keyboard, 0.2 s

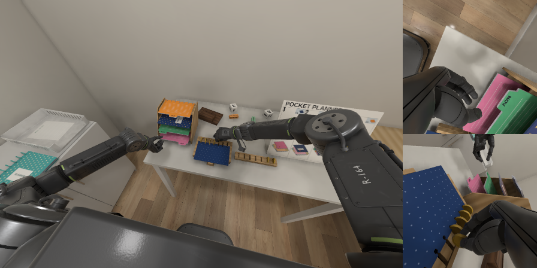R 100 601 442, -5 94 35, -98 -12 17, 0, tips 12 33 105, 20 46 105, 4 46 105, -9 35 47, -18 35 43. L -212 568 418, 49 35 79, 19 -94 30, 14, tips 13 -26 104, 20 -53 105, 5 -53 105, -9 -34 55, -18 -33 50. Base. Camera 1467, 0 78 63, 100 0 0

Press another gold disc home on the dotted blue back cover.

R> f2 e1 L> x1
